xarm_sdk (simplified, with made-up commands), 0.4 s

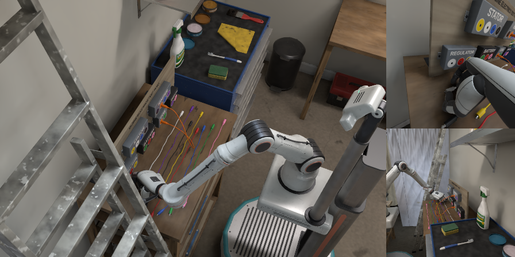R 702 339 2, 41 17 -90, 66 -73 17, 16, tips 24 41 153, 24 94 156, 9 62 106, -14 57 94, -31 56 84. Base. Camera 177 1174 1737, 20 -58 -79, -92 -38 5
arm.set_servo_cartesian([702.2, 338.5, 1.5, 169.3, -24.1, 46.8])
arm.set_gripper_position(97)
arm.move_thumb(24.4, 41.2, 152.8)
arm.move_index(24.3, 94.0, 156.5)
arm.move_middle(9.2, 61.9, 105.7)
arm.move_ring(-14.0, 57.4, 94.0)
arm.move_little(-30.8, 56.0, 84.1)
base.move(0.0, 0.0, 0.0)

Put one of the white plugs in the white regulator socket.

arm.set_servo_cartesian([701.8, 338.0, -6.1, 169.1, -24.1, 46.8])
arm.set_gripper_position(64)
arm.move_thumb(24.4, 44.2, 154.8)
arm.move_index(24.3, 89.0, 156.5)
arm.move_middle(9.1, 62.0, 105.0)
arm.move_ring(-14.0, 57.4, 94.1)
arm.move_little(-29.7, 56.0, 84.4)
base.move(0.1, 0.0, 0.0)
